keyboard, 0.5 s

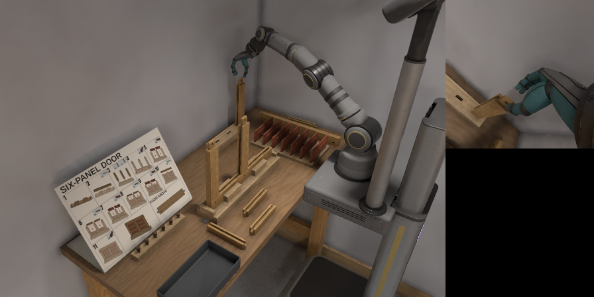R 74 684 1590, 0 100 0, -84 0 55, 34, tips 13 16 105, 17 63 106, 4 63 106. Base. Camera 979, 0 56 83, 100 0 0

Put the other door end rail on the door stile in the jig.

> d3 f29 i1 q1
